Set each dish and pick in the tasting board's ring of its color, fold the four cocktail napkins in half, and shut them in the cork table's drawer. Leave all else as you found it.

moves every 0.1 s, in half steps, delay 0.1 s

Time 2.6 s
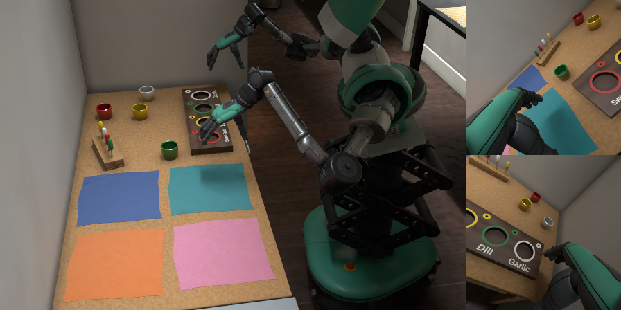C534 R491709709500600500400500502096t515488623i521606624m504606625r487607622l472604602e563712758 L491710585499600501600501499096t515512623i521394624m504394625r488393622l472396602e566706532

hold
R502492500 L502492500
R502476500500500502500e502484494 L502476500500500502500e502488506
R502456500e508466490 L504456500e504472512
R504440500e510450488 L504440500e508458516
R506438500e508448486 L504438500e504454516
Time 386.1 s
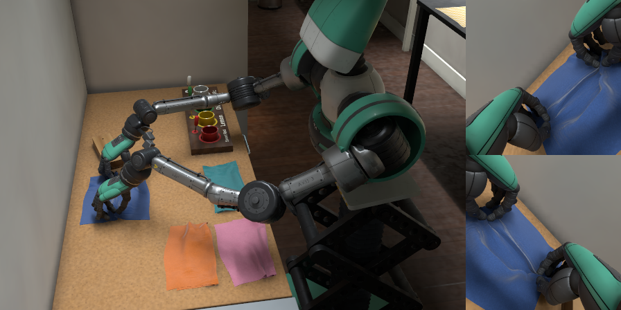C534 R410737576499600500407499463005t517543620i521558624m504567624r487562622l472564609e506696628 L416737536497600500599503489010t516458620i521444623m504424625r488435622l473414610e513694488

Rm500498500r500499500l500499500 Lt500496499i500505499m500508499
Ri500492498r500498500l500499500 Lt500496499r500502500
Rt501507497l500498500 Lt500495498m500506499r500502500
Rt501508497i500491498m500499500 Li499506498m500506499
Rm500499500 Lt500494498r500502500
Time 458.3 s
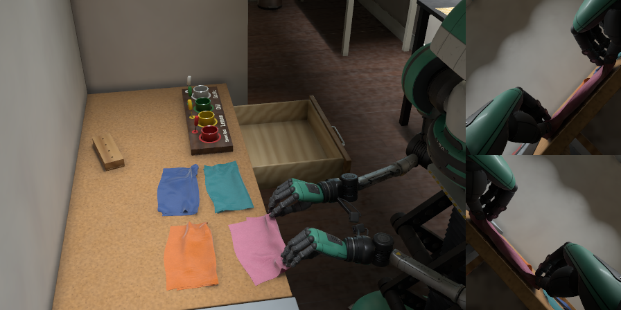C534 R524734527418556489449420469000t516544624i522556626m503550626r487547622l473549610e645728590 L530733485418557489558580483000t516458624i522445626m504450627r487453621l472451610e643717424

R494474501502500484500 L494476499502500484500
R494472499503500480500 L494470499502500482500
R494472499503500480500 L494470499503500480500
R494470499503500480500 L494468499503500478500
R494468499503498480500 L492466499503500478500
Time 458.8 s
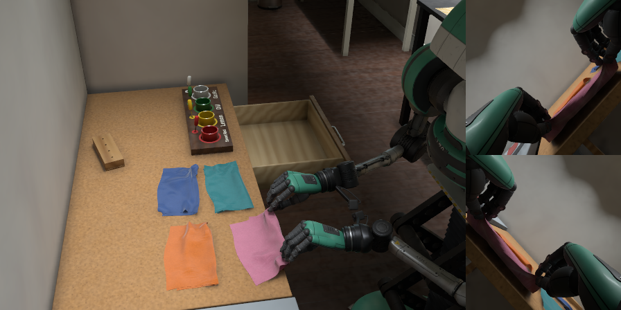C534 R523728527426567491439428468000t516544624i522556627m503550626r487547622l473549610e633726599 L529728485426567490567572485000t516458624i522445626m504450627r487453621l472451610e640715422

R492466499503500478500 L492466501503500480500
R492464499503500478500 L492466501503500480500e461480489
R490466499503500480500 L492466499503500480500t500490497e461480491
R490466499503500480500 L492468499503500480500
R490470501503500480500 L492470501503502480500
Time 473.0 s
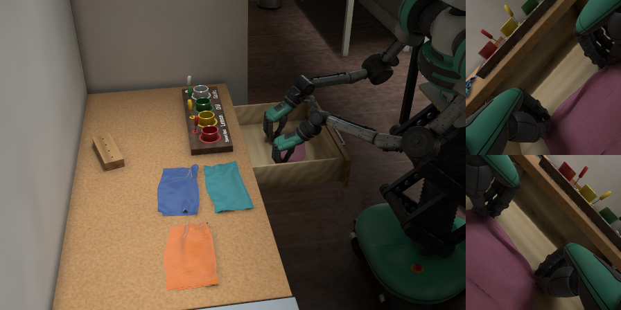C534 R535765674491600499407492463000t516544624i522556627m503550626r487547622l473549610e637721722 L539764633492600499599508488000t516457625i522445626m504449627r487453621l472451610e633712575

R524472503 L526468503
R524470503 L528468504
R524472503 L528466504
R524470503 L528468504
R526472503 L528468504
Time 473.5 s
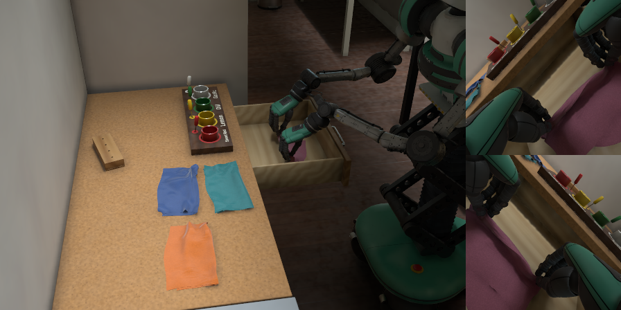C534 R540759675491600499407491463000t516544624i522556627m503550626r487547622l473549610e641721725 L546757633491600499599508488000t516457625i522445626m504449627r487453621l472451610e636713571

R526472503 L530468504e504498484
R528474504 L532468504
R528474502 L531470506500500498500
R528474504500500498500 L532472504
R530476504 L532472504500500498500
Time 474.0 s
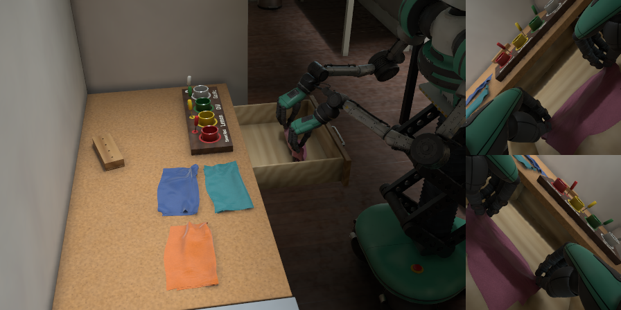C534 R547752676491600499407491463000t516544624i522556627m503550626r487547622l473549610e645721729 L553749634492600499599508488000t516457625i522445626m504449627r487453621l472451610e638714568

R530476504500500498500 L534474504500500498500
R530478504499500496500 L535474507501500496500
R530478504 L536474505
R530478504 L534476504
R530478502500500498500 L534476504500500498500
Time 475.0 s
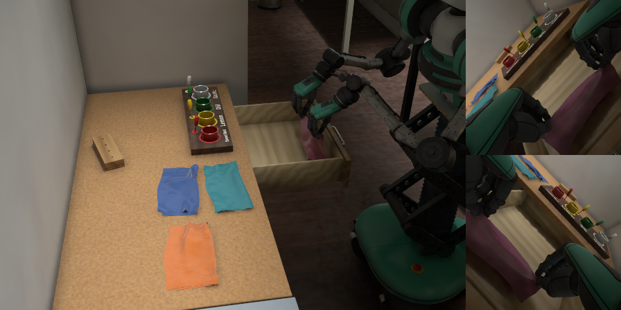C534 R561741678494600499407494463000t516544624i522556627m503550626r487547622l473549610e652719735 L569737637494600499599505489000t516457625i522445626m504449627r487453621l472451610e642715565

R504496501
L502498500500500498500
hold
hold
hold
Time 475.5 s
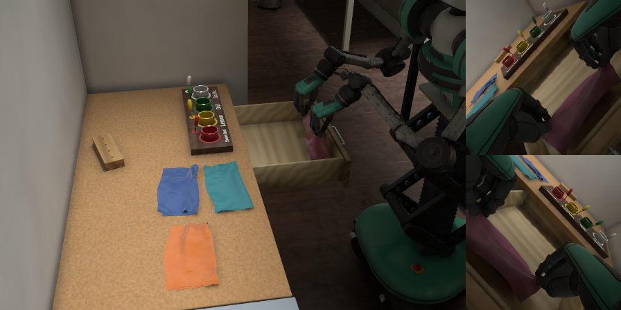C534 R562741678495600499407495463000t516544624i522556627m503550626r487547622l473549610e652719736 L571736637496600499599504488000t516457625i522445626m504449627r487453621l472451610e642715565

hold
hold
hold
R498502498 L500504500
R494506497 L498510500
R490512499 L498518500
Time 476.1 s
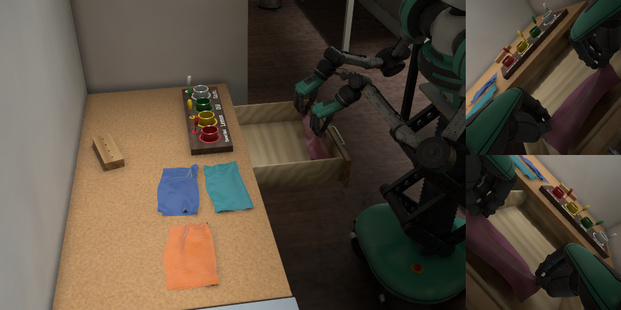C534 R562741678495600499407495463000t516544624i522556627m503550626r487547622l473549610e652719735 L571737637496600499599504488000t516457625i522445626m504449627r487453621l472451610e642715565

R484516498 L494524497e503500492
R480518497 L488526496
R478516497 L480522495
R476514497 L474516497
R476514497 L470510496
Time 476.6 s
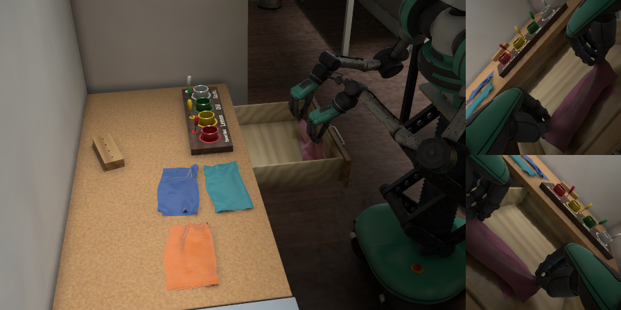C534 R558745677495600499407495463000t516544624i522556627m503550626r487547622l473549610e650720734 L568743636496600499599504488000t516457625i522445626m504449627r487453621l472451610e642715565

R476512497 L469506494
R476514497 L469506494
R476514497 L468508496
R478514497 L470510496
R478516497500500502500 L472514496500500502500
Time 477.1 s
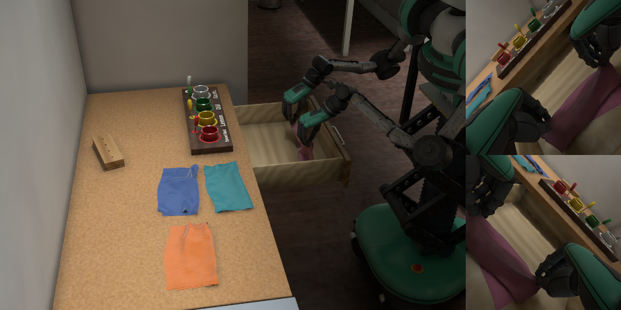C534 R551749676495600499407495463000t516544624i522556627m503550626r487547622l473549610e646720731 L560745635496600499599504488000t516457625i522445626m504449627r487453621l472451610e639714566

R478516497 L474516497
R478518497 L474518497
R478516497500500502500 L474518497502500502500
R478516497 L474518497
R480516497 L476518495500500502500
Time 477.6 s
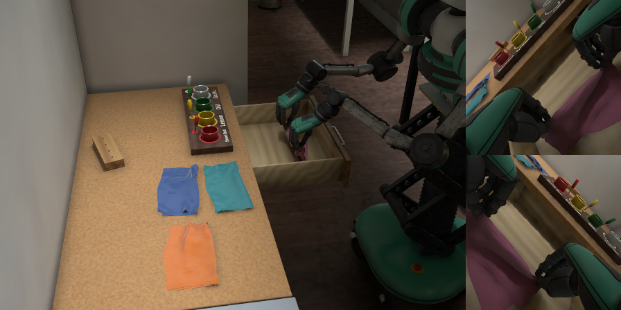C534 R546753676494600499407494463000t516544624i522556627m503550626r487547622l473549610e643721728 L553749634495600499599505488000t516457625i522445626m504449627r487453621l472451610e638713568

R484514498500500502500 L480514495
R486510498 L484512498500500502500
R490506499 L490508499
R494504499 L494504499
hold
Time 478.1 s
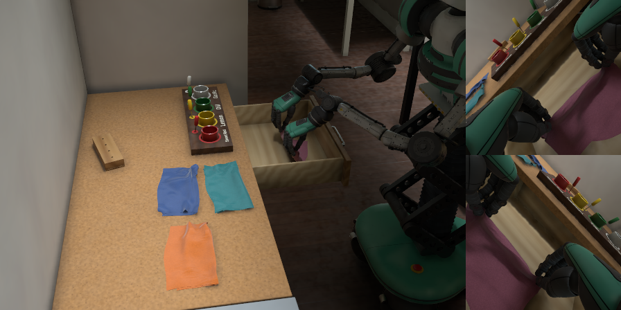C534 R542756675493600499407493463000t516544624i522556627m503550626r487547622l473549610e641721726 L549753633494600499599506488000t516457625i522445626m504449627r487453621l472451610e636713570

hold
L500500500
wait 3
R498502500 L498502500
R496504499 L496506499
R492510499500500498500 L492514499500500498500
R488514498 L490518499
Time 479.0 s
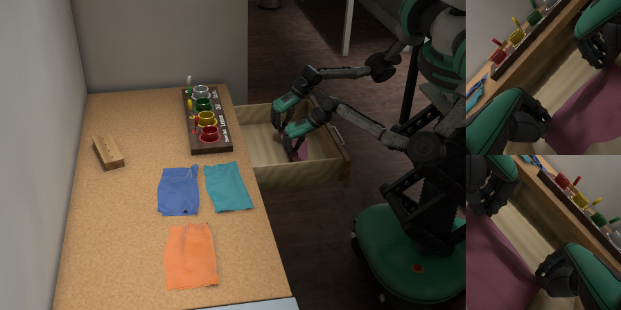C534 R541757675493600499407493463000t516544624i522556627m503550626r487547622l473549610e640721726 L548754633494600499599506488000t516457625i522445626m504449627r487453621l472451610e636713570

R484518498500500498500 L488522496500500498500
R484518498500500498500 L486522496500500498500
R486518498501500496500 L486522498501500496500
R486516498501500496500 L486522498e489492507
R486518500501500496500 L488524498501500496500
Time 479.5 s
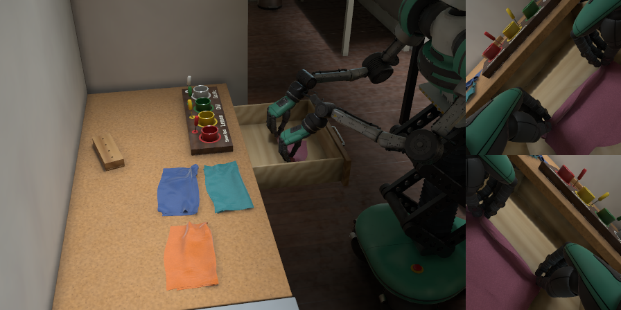C534 R538761674496600499407496463000t516544624i522556627m503550626r487547622l473549610e637720724 L545759633497600499599503488000t516457625i522445626m504449627r487453621l472451610e635713572

R488518498501500496500 L488524496501500496500
R490516499 L492520499502500496500
R494514499500500498500 L494514499500500498500
R496510499 L496510499500500498500
R498506500500500498500 L498506500500500498500
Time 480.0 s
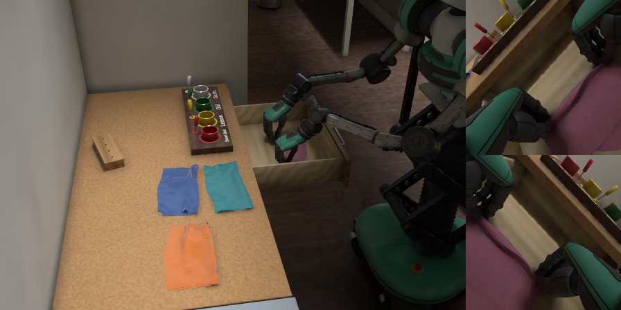C534 R535766674499600500407499463000t516544624i522556627m503550626r487547622l473549610e634720721 L543765633500600500599500488000t516457625i522445626m504449627r487453621l472451610e633712574

hold
L500500500
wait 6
Rt501516493i498488495m501495497r500502500l499502500 L498498500t500493497i499507498m500504497r500498501l499499500
R498498500t500502498i498498498m501505499r500507500l498508501 L498496500t499503499i499498499m500494499r500491501l498492501
R496496499t499486500i499509499m501516499r499518500l499518500 L496494499t499515500i499489499m500487499r500479502l499482500
R494494499t499479501i499513499m501514500r499520501l500519500 L496494499t499518500i500485500m500485499r499477501l500482500
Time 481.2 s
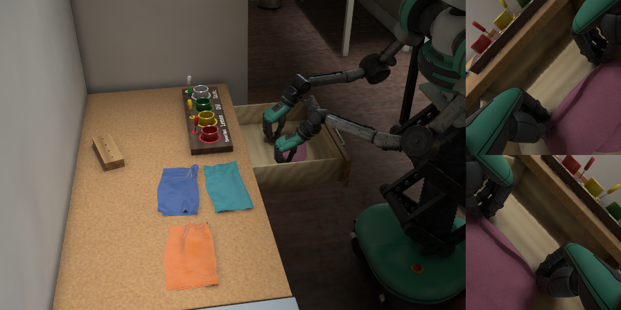C534 R535766674499600500407499463000t516544624i522557626m503551626r487549622l472552610e634720721 L542765632500600500599500488000t516458624i521445626m504449627r487450622l471449610e633711575

Rt499478501i500514499m500514499r501513500 L496496499t500517501i500487500m500488499r500485500
R498496500t500488500i500508500m500508500r501509500l501507499 L498498500t500508500m500491499r501495499l501492499
Rt500497500i500502500l501504499 Lr501500499l501495499
Lm500497500
hold
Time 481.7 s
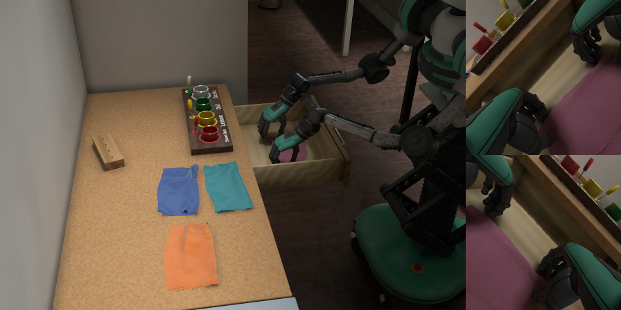C534 R534765674500600500407499463032t515523624i521571625m504570625r488569622l472571609e633719721 L541764632500600500599500488030t515476624i521430626m504431625r488430622l472429609e632711575

R500500500
R496500499 L496500499
R492498499 L492498499
R484498498 L484496498
R476496497 L478496497
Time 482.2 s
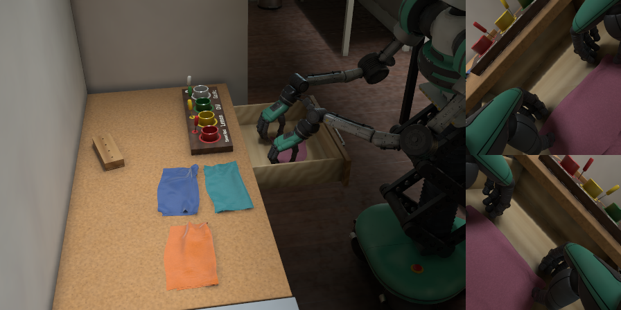C534 R533765674500600500407499463031t515524624i521570625m504570625r488571622l473573609e632719720 L540764632500600500599500488031t515476624i521430626m504430625r488430622l472427609e632711575

R476488497 L476490497
R482482498 L480482497
R492474499500500502500 L492474499500500502500
R502470500499500504500 L502470500499500504500
R506468501 L506468501499500506500
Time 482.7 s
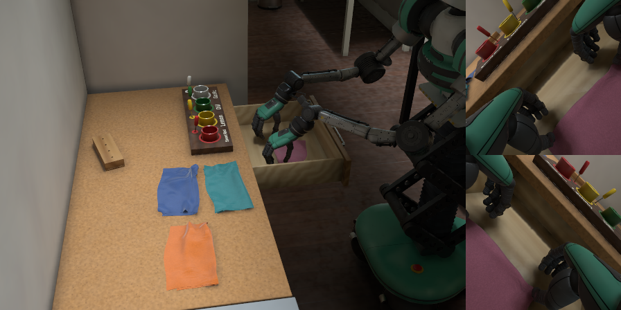C534 R529761674499600500407499463031t515524624i521570625m504570625r488571622l473573609e628718718 L536760632500600500599500488031t515476624i521430626m504430625r488430622l472427609e629709577

R508470501499500504500 L506468501
R506470501 L506470501500500502500
R506472501499500504500 L506470501500500502500
R504474501 L506474501499500504500
R504480501 L504478501
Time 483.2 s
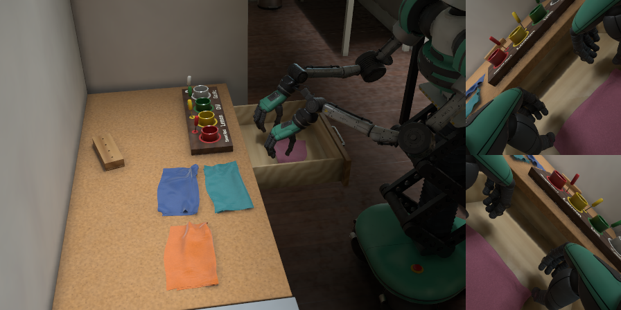C534 R530754674495600499407495463031t515524624i521570625m504570625r488571622l473573609e630718721 L537753632496600500599503488031t515476624i521430626m504430625r488430622l472427609e630709574

R502484500500500502500 L502488500
R502490500 L502492500
L502496500
hold
hold
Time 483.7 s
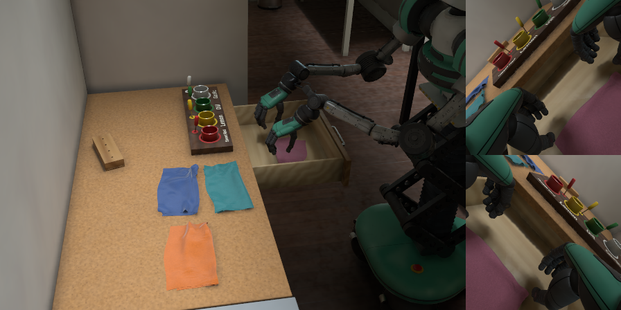C534 R531751674495600499407495463031t515524624i521570625m504570625r488571622l473573609e630718722 L538750632496600499599504488031t515476624i521430626m504430625r488430622l472427609e630709574

R502498502 L504502501t500497500i500503500m500503500r500503500l500503500
R503498506 L512504500t500495500i500506500m500505500r500506500l500505500
R504498513 L524510501500500498500t500495500l500505500
R506498515 L534512500501500496500t500496500i500506500m500505500r500506500l500505500
R508498519 L540516501t500496500i500506500m500505500r500506500l500505500
R510498519 L542516501501500496500t500496500i500506500m500505500r500506500l500505500e518510482
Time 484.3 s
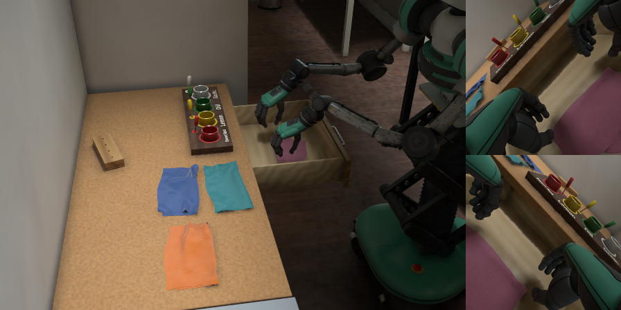C534 R532751676494600499407494463031t515524624i521570625m504570625r488571622l473573609e631717723 L543752632497600500599503488019t515471624i521437626m504436625r488437622l472433609e632710572

R509498521 L542518501501500494500t500496500i500506500m500505500r500506500l501505500
R508498519 L540516501501500494500t500496500m500505500l501505500
R507498521 L540520501t500496500m500504500l500504500
R510498519 L538524503t500496500
R510498519 L532530502t500496499i500503499
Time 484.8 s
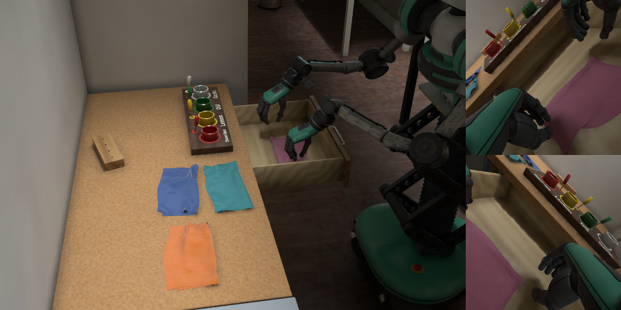C534 R534751681494600499407495463031t515524624i521570625m504570625r488571622l473573609e633717727 L553757632500600500599500488006t515465624i521444626m504443625r488444622l472441609e637713568

R508498519 L526532501t500499500i500501500
R506498517 L516532500t500499500
R504498513 L508528499i500499500
R503498508 L502520500
R501498506 L500512500
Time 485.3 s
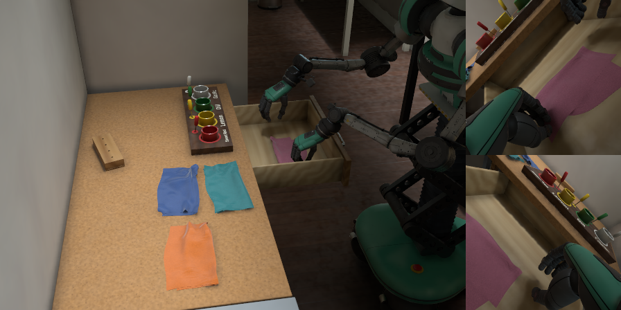C534 R535750685495600499407495463031t515524624i521570625m504570625r488571622l473573609e636717730 L558765633500600500599500488003t515462624i521445625m504444625r488444622l472441609e642716567

R501500504
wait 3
L500500500
L500502500
hold
L500504500
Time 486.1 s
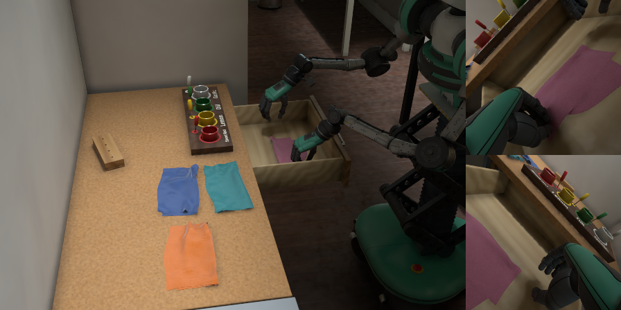C534 R536750686495600499407495463031t515524624i521570625m504570625r488571622l473573609e636717730 L558766633500600500599500488003t515462624i521444625m504444625r488444622l472441609e642716568

hold
L502504500
hold
L500504500
hold
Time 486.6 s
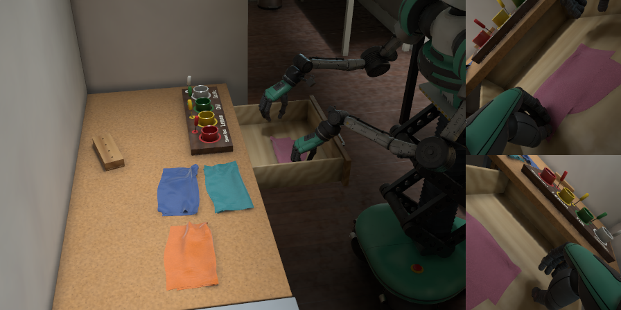C534 R536750686495600499407495463031t515524624i521570625m504570625r488571622l473573609e636717730 L558767633500600500599500488003t515462624i521444625m504444625r488444622l472441609e643717568

L496504499
L490502499
L484502496
L480502495
L476502495i500498501
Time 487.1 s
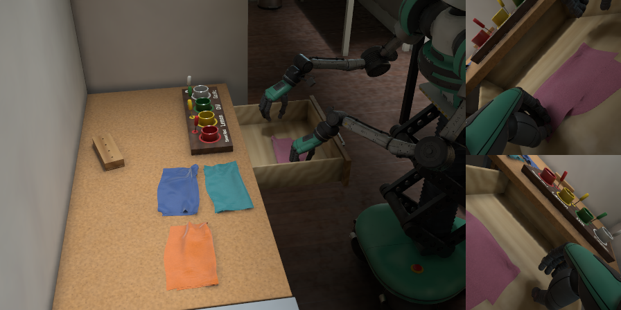C534 R536750686494600499407495463031t515524624i521570625m504570625r488571622l473573609e636717730 L556767632500600500599500488002t515462624i521446625m504444625r488444622l472441609e642716569

L476502495
L476502495
L476502497i501497501
L476502497i501496501m500499501
L476502497
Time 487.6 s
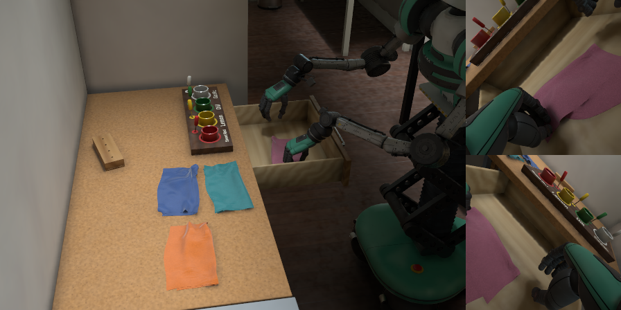C534 R536750686494600499407495463031t515524624i521570625m504570625r488571622l473573609e636717730 L550767632500600500599500488002t515462624i521446625m504445625r488444622l472441609e638715571

L476502497
L476502499i500496501
L478502499
L478502501
L475502503i500497502m500498501
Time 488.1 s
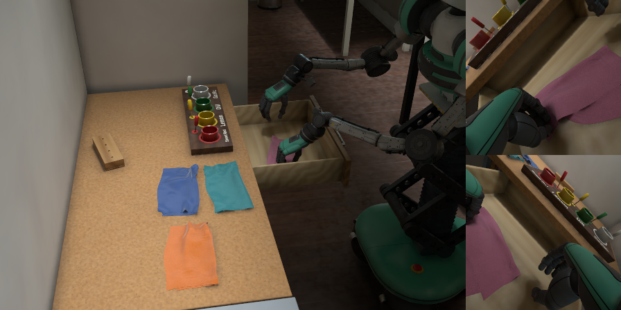C534 R536750686494600499407495463031t515524624i521570625m504570625r488571622l473573609e636717730 L545767631500600500599500488003t515462624i521444625m504445625r488444622l472441609e635713573

L475502503
L478504501
L480504501
L484504502
L488502500i500496500
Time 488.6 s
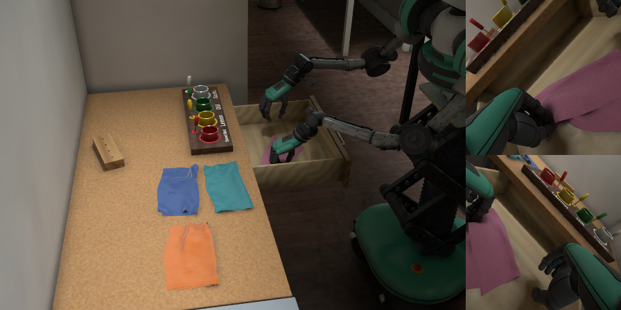C534 R536750686494600499407495463031t515524624i521570625m504570625r488571622l473573609e636717730 L539767632500600500599500488003t515462624i521445626m504444626r488444622l472441609e631711577

L492502501
hold
L498502500m500499500
hold
hold
L500502500
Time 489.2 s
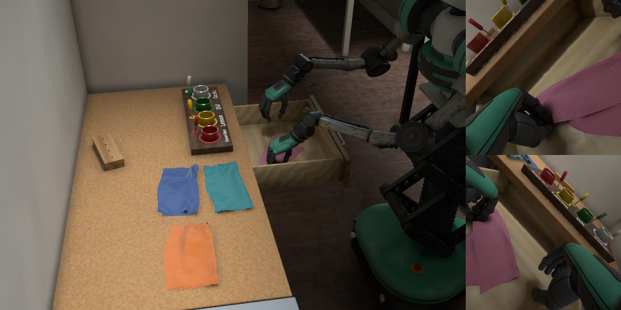C534 R536750686494600499407495463031t515524624i521570625m504570625r488571622l473573609e636717730 L537767632500600500599500488004t515462624i521443625m504444625r488444622l472441609e630710578

L500498500
L500492500i501499500
L502482500
L504470502i500501500m500501500
L507462505500498500500i500502500
L513458508
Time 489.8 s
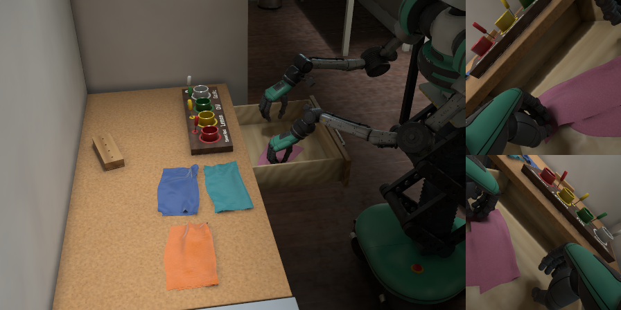C534 R535750686495600499407495463031t515524624i521570625m504570625r488571622l473573609e636717730 L537763632500600500599500488004t515462624i521442626m504444625r488444622l472441609e630710578

L517460508i500502500
L519462510
L517466510
L515472510
L511480507
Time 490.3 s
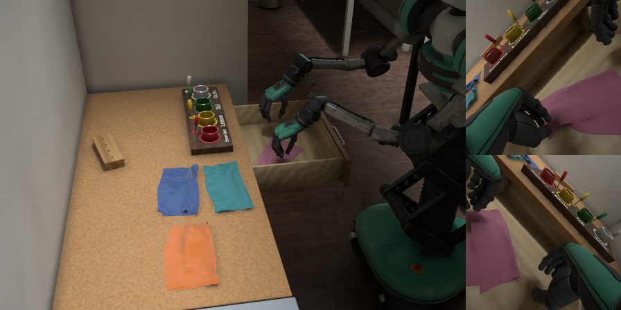C534 R536750686495600499407495463031t515524624i521570625m504570625r488571622l473573609e636717730 L541754634500600500599500489003t515462624i521444626m504444625r488444622l472441609e631710576

L507486505
L504492502
L502496500
hold
hold
hold
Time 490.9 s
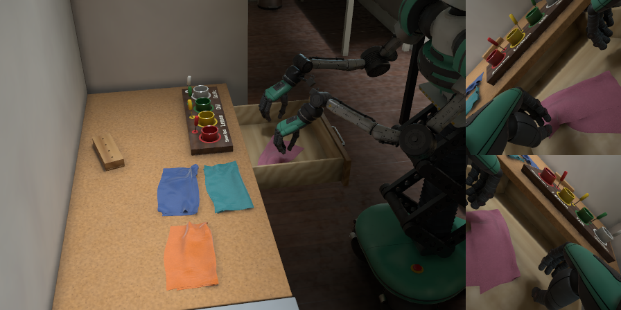C534 R536750686495600499407495463031t515524624i521570625m504570625r488571622l473573609e636717730 L543751635500600500599500489003t515462624i521444626m504444625r488444622l472441609e631710575

R502500496t500506500i500496500m500495500r500494500l500495500 L498500500500502500500t500506500i500494500m500494500r500494500l500495500
R505502491500502498500 L494500499t500511500i500489500m500489500r500492499l500491500
R510506481500504498500t500506500i500495500m500495500r500494500l500495500 L486500496500504500500t500515500i500485500m500488500r500488499l500487500
R511508475501506496500t500505500i500495500m500495500r500494499l500495500 L483502494500506500500i500488500m500489500r500491500l500489500
R516512470501508496500t500504500i500495500m500495500r500494500 L479502491500508500500m500493500r500491500l501492500
R516512468501508496500t500504500i500495500m500495500r500494500l500496500 L479502491500508500500t500503500
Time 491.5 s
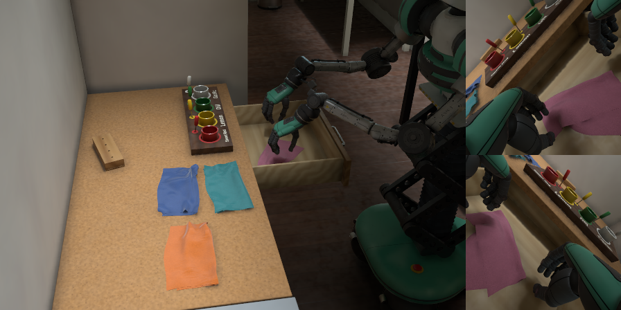C534 R537752682496600500406497466017t515531625i521564625m504564625r488562622l473566609e637718729 L540752634501600500599499485032t515476624i521429626m504430625r488432621l472428609e630709576

R516514468501508496500t500505500i500495500m500495500r500495500l500496500 L477500493500508500500r500497500
R514514470501508496500t500505500i500495500m500495500l500496500 L479502493500508502500
R514516470501508496500t500502500i500499500m500499500l500495500 L479502493500508502500
R514518472500506498500t501508497i500495499m500497499 L477502491502508500500
R513522474500504498500t500503499i500499500m500499500 L477502493502508500500
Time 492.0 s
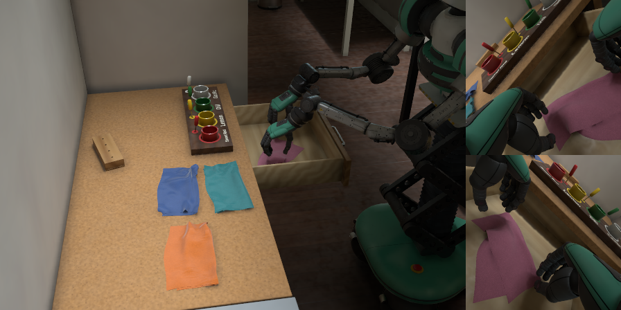C534 R541756675500600500404500473006t515537625i521558625m504557625r488556622l473560609e637721723 L534752633500600499598500478035t515478624i521428626m504428625r488427621l473425609e627707576

R511524475500504500500t500508498i500495499m500497499 L479504493500508500500
R511526479500504500500t501510497i500494498m500497499 L479502493500508500500
R508526481t499497501i500501500m500500501 L479500493500508500500
R508526483500502500500i500502501m500501501 L483502494500506500500
R506520487 L486500496500504502500
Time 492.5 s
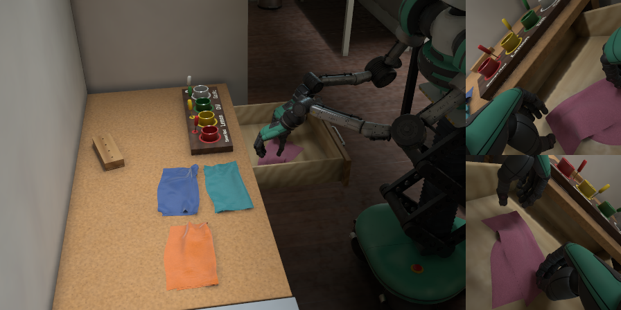C534 R544762669500600500403500476000t515542623i521555625m504555625r488556622l473558609e639723719 L529753631501600500596499472035t515478624i521428626m504428625r488427621l473425609e624704578

R505514491500502500500t500497501 L490500497500504502500
R503506494 L494500497
hold
hold
R500500500
L500500500
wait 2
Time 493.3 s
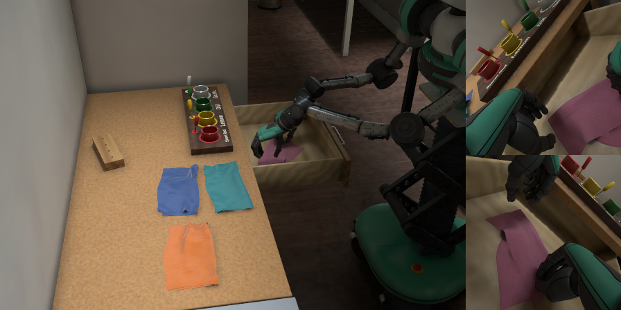C534 R545765667500600500403500477003t515538624i521556626m504556626r488556622l473558609e640724718 L527754630500600500595500470035t515478624i521428626m504428625r488427621l473425609e623703579

hold
hold
hold
R500498498
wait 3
R500500500
R500502500
R500504500
R500504500
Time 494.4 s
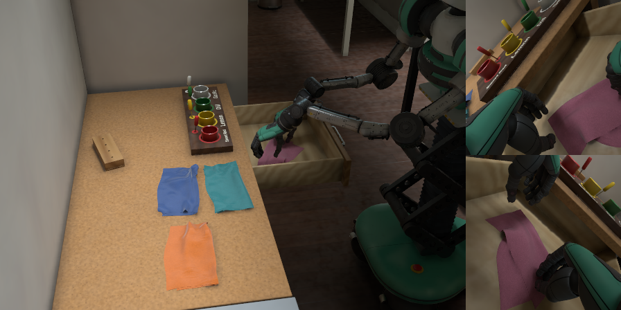C534 R545765667500600500403500477003t515538624i521556626m504556626r488556622l473558609e640724717 L527754630500600500595500470035t515478624i521428626m504428625r488427621l473425609e623702579

R500504500
hold
R502504500
hold
R502504500
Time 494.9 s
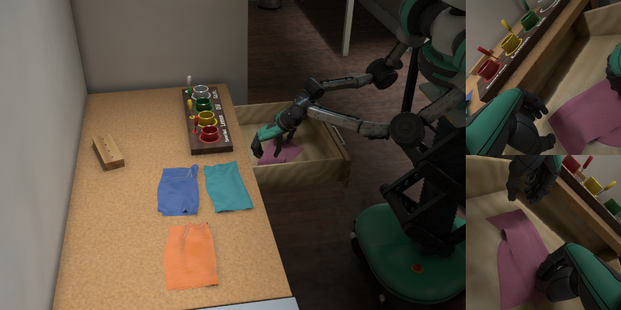C534 R545766667500600500403500477003t515538624i521556626m504556626r488556622l473558609e640724717 L527754630500600500595500470035t515478624i521428626m504428625r488427621l473425609e623702579

R502502500
R506504499
R510504497
R512504498
R514504498
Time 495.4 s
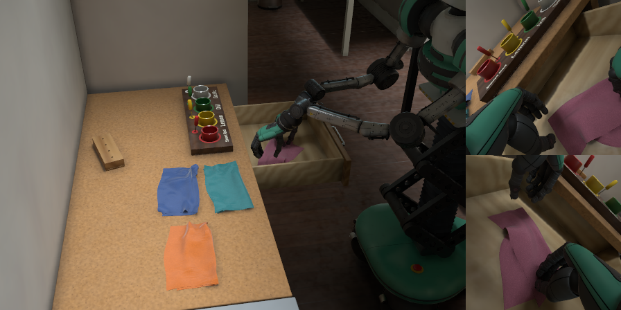C534 R546767667500600500403500477003t515538624i521556626m504556626r488556622l473558609e642724718 L527754630500600500595500470035t515478624i521428626m504428625r488427621l473425609e623702579

R514504498
R515504496
R515504496
R515504496
R514504498i500499499
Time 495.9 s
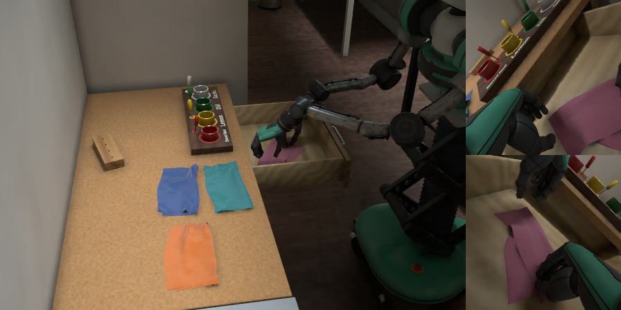C534 R549768666500600500403500477002t515538624i521556626m504556625r488556622l473558609e644725718 L527753630500600500595500470035t515478624i521428626m504428625r488427621l473425609e623702579

R512504498t500499500
R510504499
R506504499
Rt500498501
hold
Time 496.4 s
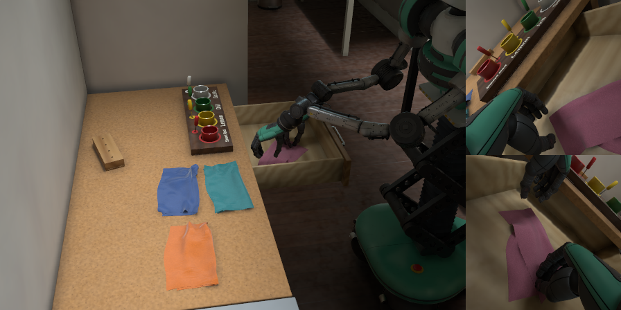C534 R551768666500600500403500477001t515539624i521555625m504556625r488556622l473558609e646725718 L527754630500600500595500470035t515478624i521428626m504428625r488427621l473425609e623703579

Rt501497501i500501501m500501500
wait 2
R502504500
R500504502t500497501
R498502504500498500500
R493502507500494500500t500497501
R486504512500490500500
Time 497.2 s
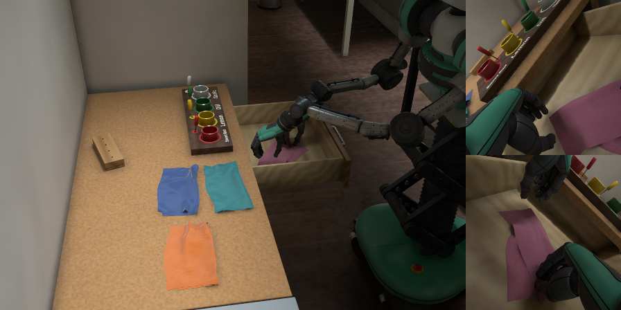C534 R551767666500600500403500476003t516537625i521556626m504556625r488556622l473558609e646725719 L527754630500600500595500470035t515478624i521428626m504428625r488427621l473425609e623703579

R480504516500488500500
R477504519500486500500t499499500
R477504519500486498500
R478502517500486500500
R478502517500486500500
